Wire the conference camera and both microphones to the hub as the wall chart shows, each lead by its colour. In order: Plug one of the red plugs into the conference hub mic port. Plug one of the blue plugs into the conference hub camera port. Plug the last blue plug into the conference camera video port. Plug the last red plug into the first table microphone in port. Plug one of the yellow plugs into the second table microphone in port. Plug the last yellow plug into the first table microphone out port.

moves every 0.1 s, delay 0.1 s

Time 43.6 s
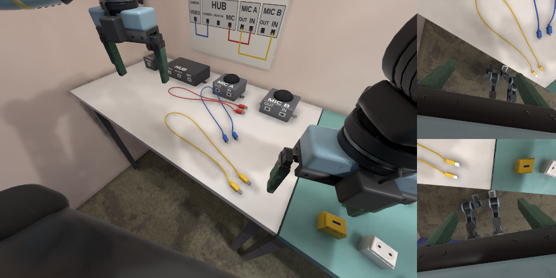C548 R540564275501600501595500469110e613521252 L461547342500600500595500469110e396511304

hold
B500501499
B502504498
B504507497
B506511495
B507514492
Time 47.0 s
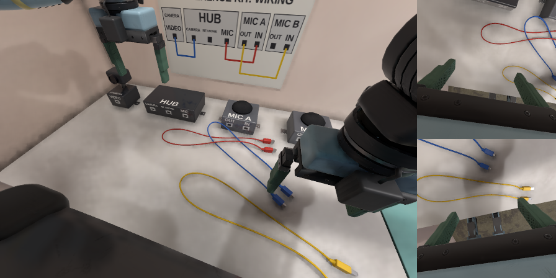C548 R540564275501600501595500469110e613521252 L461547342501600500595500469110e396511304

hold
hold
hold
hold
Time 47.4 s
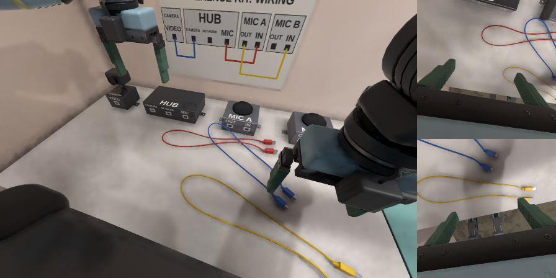C548 R540564275501600501595500469110e613521252 L461547342501600501595500469110e396511304

hold
R502504509500506500460 L507505498501500496460
R504509517500512500460 L514510495502500492460
R506512523500515500460 L519514494503500490460
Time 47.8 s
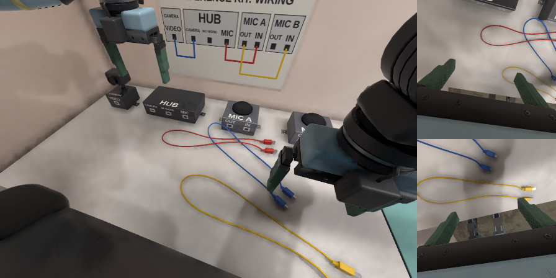C548 R541565277501600501593500463100e613522253 L463548342505600502595496469099e394513304

R506514527500518500460 L521516494503499488460
R506514529500519500460 L522516494503499487460
R507514529500519500467 L523516493504499487473
R507515528500519500500e496504505 L523515493504498488500
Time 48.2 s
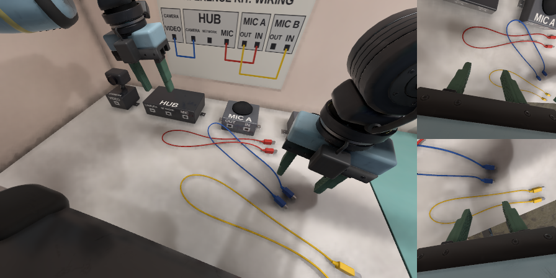C548 R544571289501600500580499439043e612526255 L472555339522597506593481469041e391518304

R507515528501519500500 L522515493503498488500
R507514529501519500500 L522515493503498487500e493509498
R507514529500519500500 L523515493503497487500
R507514528500519500500 L522515493503497487500
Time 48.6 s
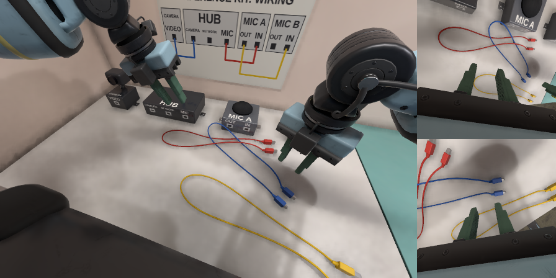C548 R547578302500600500559499419031e610528258 L482561335540591512589465471036e388522303

R507514528501519500500 L522516493503497487500
R506514529501519500500 L522515493503497488500
R507514529500519500500 L522515493503497488500
R507514528500519500500 L522515494503496487500
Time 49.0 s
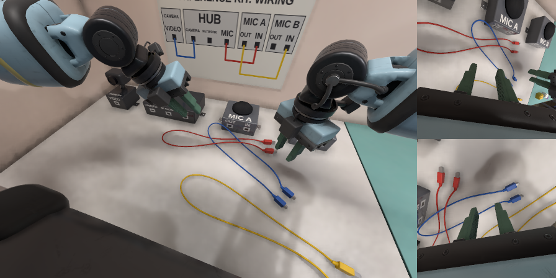C548 R550584314500600500532499405031e606532262 L492568332555582518582450473036e387528304

R507515528501519500500 L521514494503496487500e501510502
R506514529501519500500 L521514493503496488500e504510504
R507514528501518500500 L521514493502496488500e504512505
R506513525501516500500 L519512494502496489500
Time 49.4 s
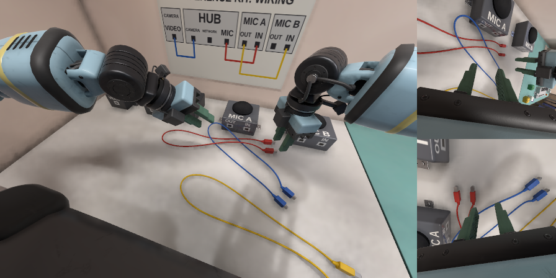C548 R553590327500600500504500400031e600535266 L502574329568569524573436476036e388533306

R505511520500514500500 L515510495501496491500
R503505512500508500500 L508505497501498495500
hold
hold
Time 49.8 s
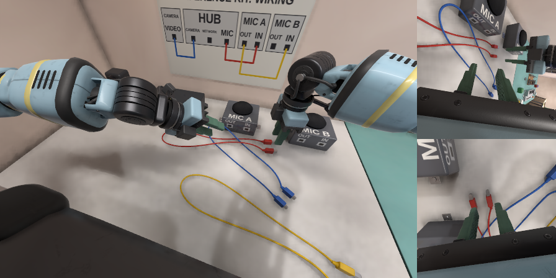C548 R555594333500600499487499401031e597537268 L507578327574561528567429478036e389537307

L500500500
R500501500
R502512498
R504523495
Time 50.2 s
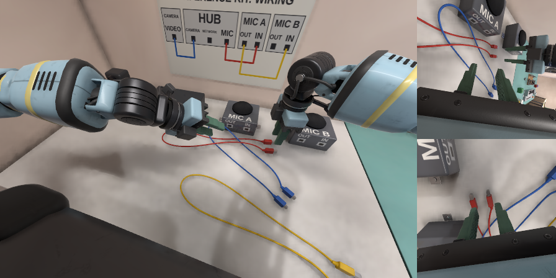C548 R555594333500600500488500401031e598538268 L507578327574561528567429477036e389537307

R505528494
R504528496
R502524498501501500500
R500517499e501505499
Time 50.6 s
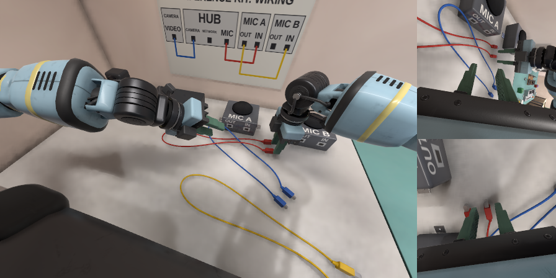C548 R557607331500600500488500401031e600544267 L507578327574561528567429477036e389537307

R499508500500500500500
R500503500
R500501500
hold
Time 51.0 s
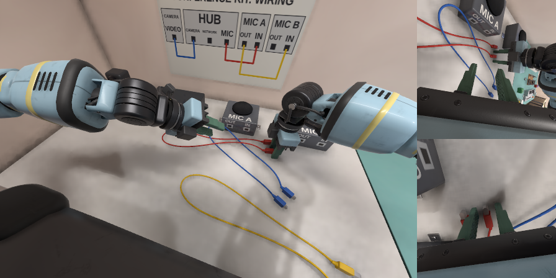C548 R557610331500600500487500401031e599544267 L507578327574561528567429477036e389537307

R500500500500500500469
hold
hold
hold
R500498500
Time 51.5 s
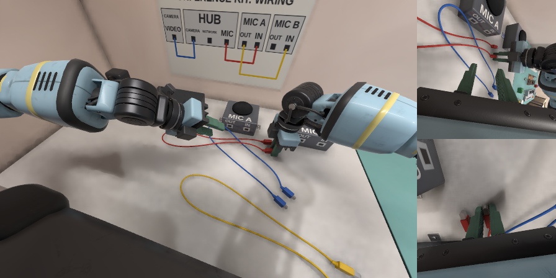C548 R557610331500600500487500401012e599544267 L507578327574561528567429477036e389537307

R497490500 L500501499
R494481499501499500500 L500501498
R490480499503495499500 L500502497
R488484500505491499500 L500502497
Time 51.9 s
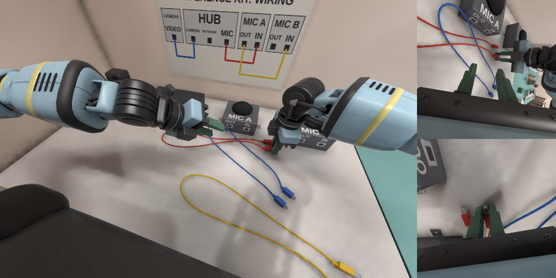C548 R555605331500600502489502401012e599541267 L507578326574561528567429477036e389537307

R486490500507488500500 L500503498
R486494500508485501500 L500503498
R486496500509484501500 L501503497
R486496501509484501500 L501503497
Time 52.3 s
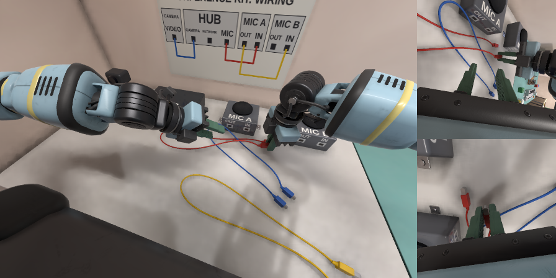C548 R549601331499599512509512401012e601540266 L507579325574561528567429477036e389538307

R485496500509484502500 L500503497
R484496500508484503500 L500502497
R484496500508485503500 L500502497
R484496500509485504500 L500503498
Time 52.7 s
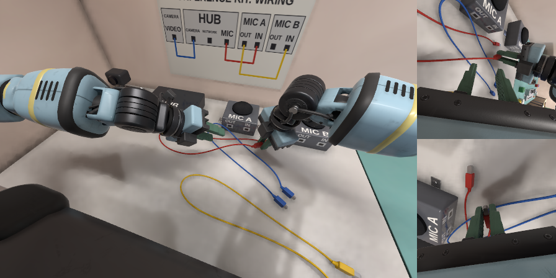C548 R542599332492597524531526409012e603540265 L507580324574561528567429478036e389539307

R484495499509484504500 L500503498
R484495499508484504500 L500503497
R484495499507484505500e504502497 L500503497
R483496499507484506500 L500503498
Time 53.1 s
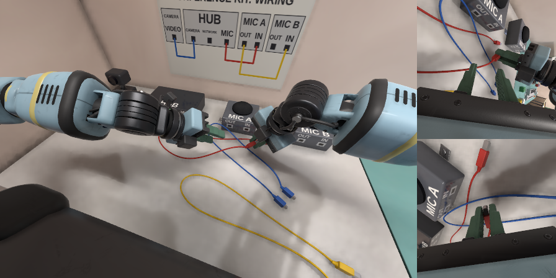C548 R535597331479592533550539422012e606542263 L507582323574561528567429477036e389540307

R483495499507485506500 L501502497
R483495498507485506500 L501502497
R484495498507484507500 L500502497
R484496498506484508500 L500503497
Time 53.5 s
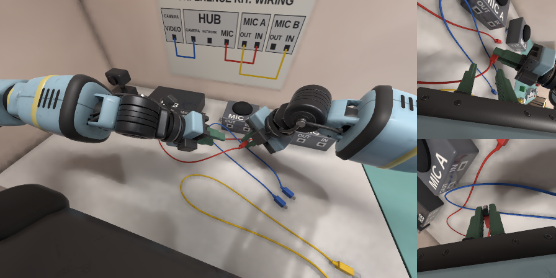C548 R528595331463586536562551441012e608546261 L507583322574561528567429477036e389541307

R483494498506484508500 L500503498
R483495497505484507500 L500503497
R483495497504485508500 L500503497
R483495497504485508500 L500503498500499500500
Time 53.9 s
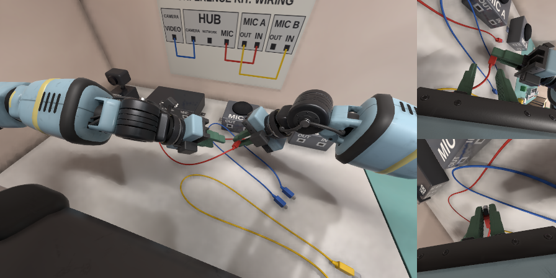C548 R521593330446578531568562462012e608551261 L507584320574561528567429478036e389542307

R485495497504486507500 L500502498
R488496498503489506500 L500501498
R494498499501494504500 L500501499
hold
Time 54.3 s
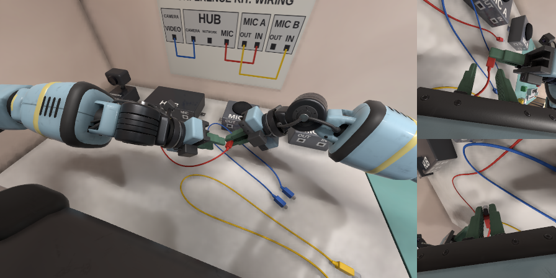C548 R515591329433571523567571477012e606556261 L507585320574561529567429478036e390542307

R500500499500499500500
hold
hold
L511505501501502500500
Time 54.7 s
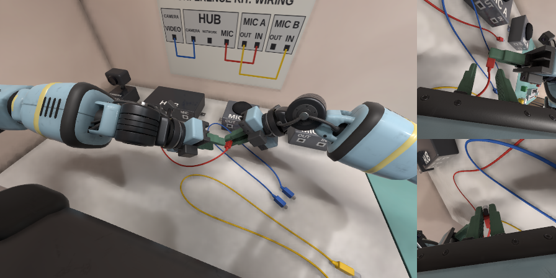C548 R515591328433570522567571478012e606556261 L507585320574561529567429478036e390542307

L522510503502503500500
L522512505502503500500e523505512
L516511505
L509506502
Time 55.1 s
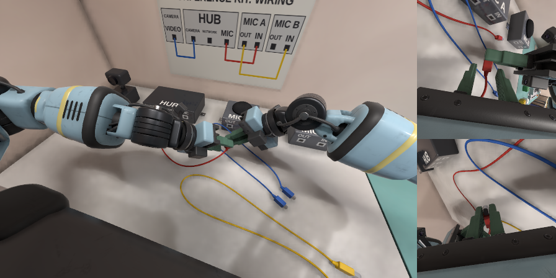C548 R515591328433570522567571478012e606556261 L515589321575561527566430474036e398545312

hold
L500500500
hold
L500500500500500500464
hold
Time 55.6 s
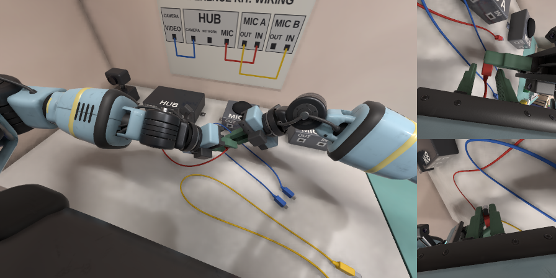C548 R515590328433570522567571478012e606556261 L516590321575561527566430474036e399545312

hold
hold
hold
hold
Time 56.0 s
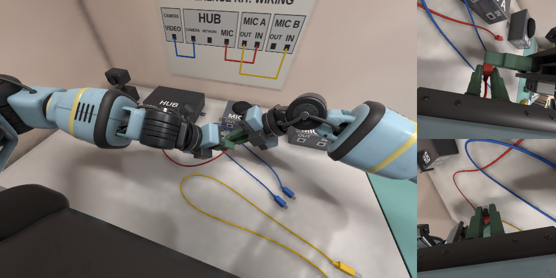C548 R515590328433570522567571478012e606556261 L516590321575561527566430474016e399545312

R500500500500500500518
hold
hold
hold
R504495499e504493498
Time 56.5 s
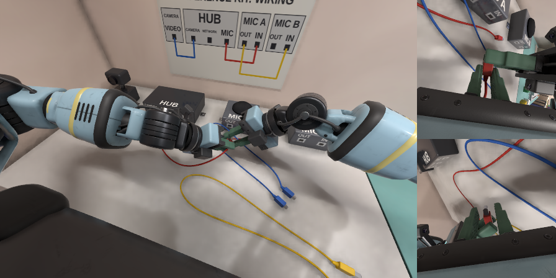C548 R515590328433570522567571478030e606556261 L516590321575561527566430474016e399545312

R513486496
R520481492500499499500 L494501505501500503500
R523481488499496497500 L484503512502499508500
R520486484498492494500 L475504519504499512500
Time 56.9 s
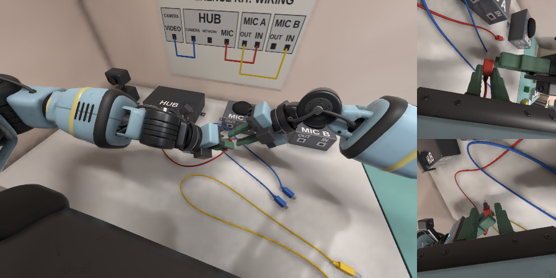C548 R521584326433571521568570479030e611551257 L514590323573563528569432473016e397543312

R516494481498489491500 L468504524505499516500e492478495
R513500480498486489500 L465504527505499518500e492476495
R514503479498485488500e499495501 L465505528505499519500e495481496
R513503479498485488500e499489502 L465505528505499519500e497486497
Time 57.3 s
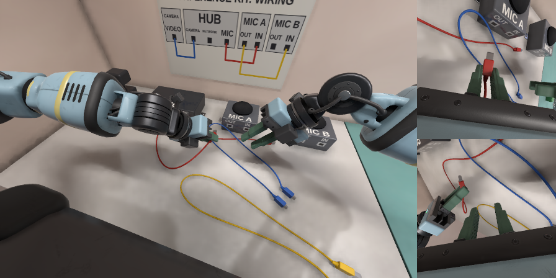C548 R528582318441581508580559490030e612547257 L501592334556575534583453470016e394535310

R513502480499485488500 L464504527505499518500e499488497
R514501480500485488500 L464507527505498518500e500489498
R514501480501485488500 L466512529505498518500
R514503481501486489500 L469518528505498518500
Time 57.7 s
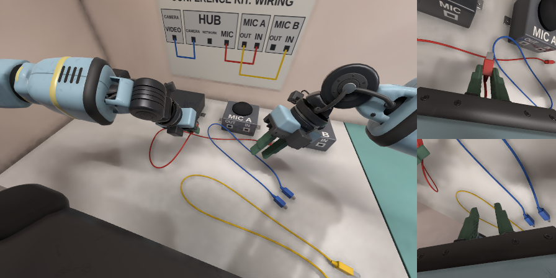C548 R534583308456590496589544509030e613542257 L485596346533585542593479469016e394530309

R511500485502488491500 L473520526504499515500
R508502489501491493500 L481518518503499511500
L492509508
hold
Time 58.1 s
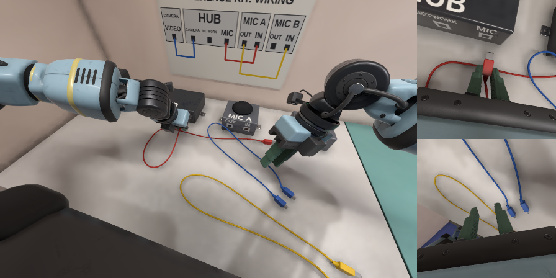C548 R538583302469595492591532524030e613539256 L476603356515587547595500470016e396532310

hold
hold
hold
R503503495501496497500 L497501506
R507507490502492494500 L495503511501500500500
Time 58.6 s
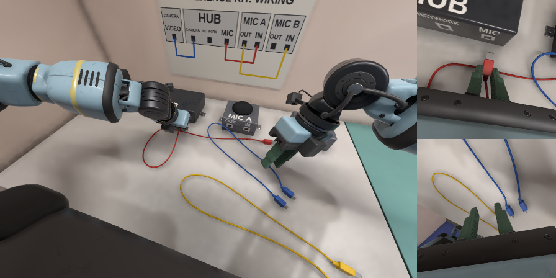C548 R538583302469595491591532525030e613539256 L476603356515587547595500470016e396532310

R510510487503490492500 L497502511
R511511486504489492500 L500501509
R511511485504488492500 L503500507
R512511485504488491500 L503500507
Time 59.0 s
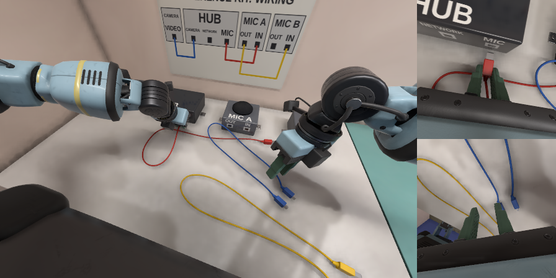C548 R542588297482598492589520541030e615539254 L475604360515586548595500470016e397533311

R511511485505487491500 L503499510e504498502
R510511486505487492500 L503499512e507496503
R510510487505489493500 L504499512
R509508490504492494500 L505499514
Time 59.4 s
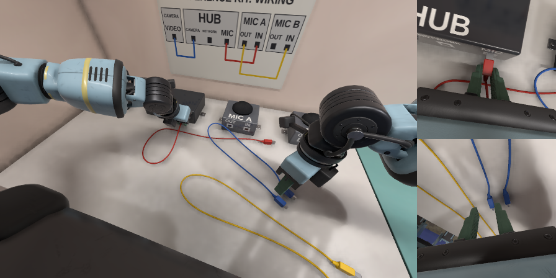C548 R547593290496600498581505558030e617539252 L476604365515587547595500470016e400532312

R505505495502495497500 L504499511
L503500508502501499500
R500500501
hold
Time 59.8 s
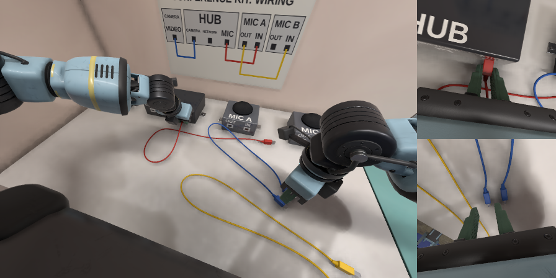C548 R549594288500600501578500563030e618539252 L477604366515587547595500469016e400532313

hold
hold
R501501502 L503499507
R501502503
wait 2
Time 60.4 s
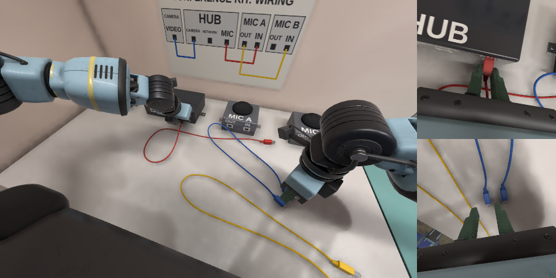C548 R549594289500600500578500563030e618539252 L477604366515587547595500469016e400532313

hold
L501499503
L500500499
L500500498
hold
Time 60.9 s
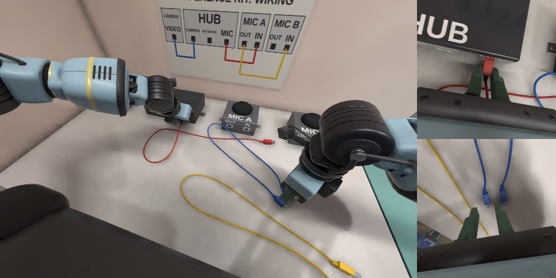C548 R549595289499600500578500563030e617539251 L476604366516586548595500469016e399533312

hold
R502512497500501499500e501501499 L501499499500500500515
R504523494 L501500500
R505528494
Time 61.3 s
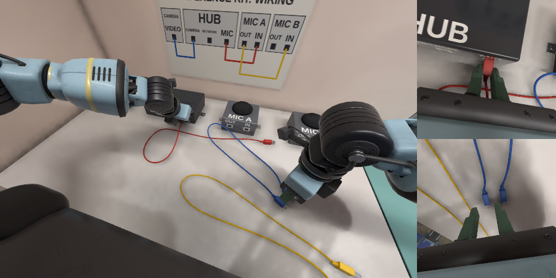C548 R550598288500600500578499562030e618540251 L476604366516586549595500469023e400533312

R503527495499500500500 L499498499
R501522498 L498489495
R500516500 L497479490
R500509500 L496473488
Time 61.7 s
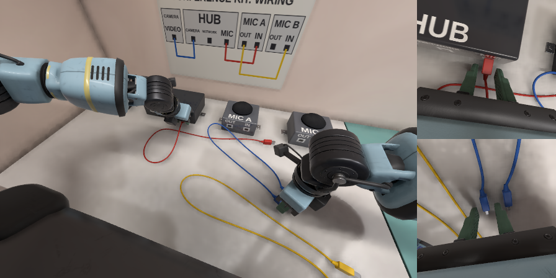C548 R551609286500600499578500562030e618546250 L476601364516586548595500469031e397531311

L496475488e492486493
L498485493
L499496498499500500500
hold
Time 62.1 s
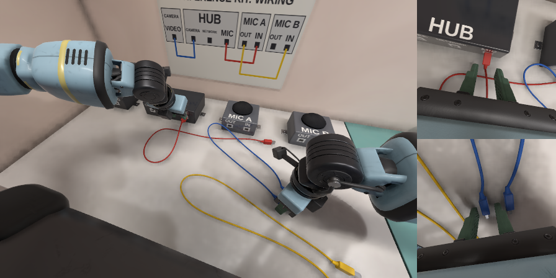C548 R551610287501600500578500562030e618546250 L475592360516586549595500469031e395527309

hold
R500501499500500500470
hold
hold
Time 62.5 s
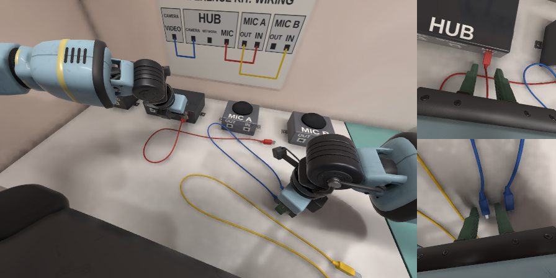C548 R551610286501600500578499562019e618546250 L474592360516586548595500469031e395527309

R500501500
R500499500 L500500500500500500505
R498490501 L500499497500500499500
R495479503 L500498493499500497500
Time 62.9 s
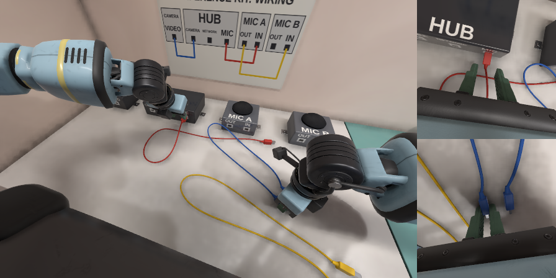C548 R551609286501600500578500562012e618545250 L475592360516586548595500469036e394527309

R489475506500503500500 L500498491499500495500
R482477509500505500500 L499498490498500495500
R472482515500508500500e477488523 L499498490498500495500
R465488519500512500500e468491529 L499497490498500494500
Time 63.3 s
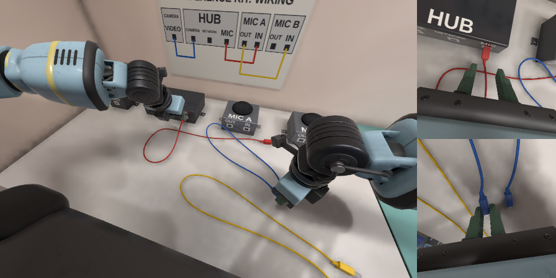C548 R545599290500600500582500558013e612540257 L474592356521586546595493469036e390528306

R461491520500513500500e465494529 L500498490498500494500
R462491519500512500500e464495526 L499498490498500495500
R466491518500511500500e467493521 L500497489499500495500
R471493516500514500500e473497516 L499498489499500495500
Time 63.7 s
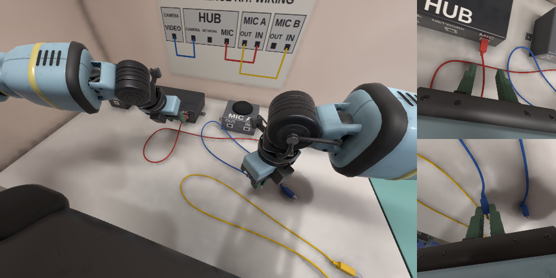C548 R528595298501600499591500542012e597537269 L474590352529585544594484470036e385529303

R483496509501528500500e483497509 L500498489498501495500
R494499503501544500500 L500497490498500495500
R500500500500551500500 L500497489498500495500
R501501499499553500500 L499498489498500494500
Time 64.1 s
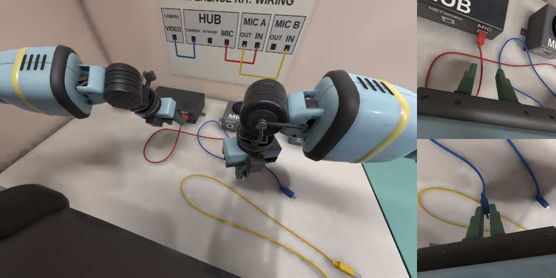C548 R522594302501600500600499493012e593537271 L474590347535584542592476470036e381531300

R500500500500553500500 L499498490498500494500
R500500501500553500500e501494499 L499498490498500495500
R501500500500553500500 L500497489498501495500
R500500500500553500500 L500497490499500495500
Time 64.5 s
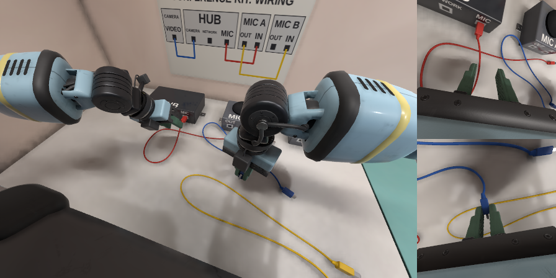C548 R522594302500600499564500423012e593536271 L473589342542582539590468471036e377533297

R500500500500553500500 L499498490499500495500
R500500500500552500500 L499497490498500494500
R500500500499553500500 L500497489498500494500
R500500500499553500500e499494500 L500497489498500495500
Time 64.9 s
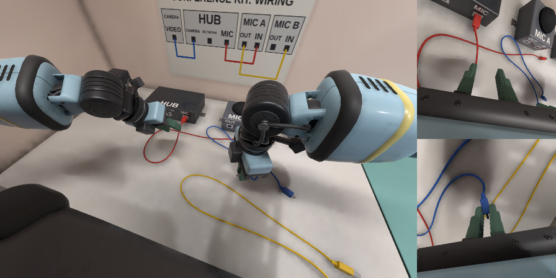C548 R522594302499600500490500401012e593536271 L473587338549579537587460472036e373535293

R500500500500553499500 L499498489498500495500
R500499500500553499500 L499497490498501495500
R500499500500553500500 L500497490498501495500
R500500500499553500500 L500498489498500495500
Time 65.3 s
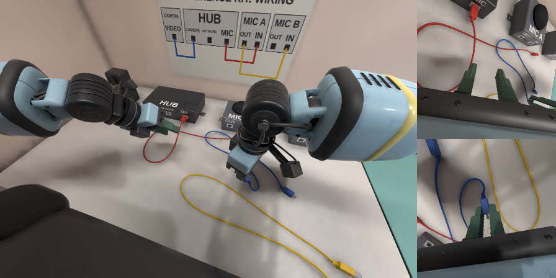C548 R522593302500600501421500438012e593533270 L473585333555576534583452472036e369536289

R500500500499553500500 L499497489499500494500
R499500501500549500500e498493500 L499497490499500494500
R492500505500532504500 L499497490498500495500
R483500510500513509500 L500497489498500495500
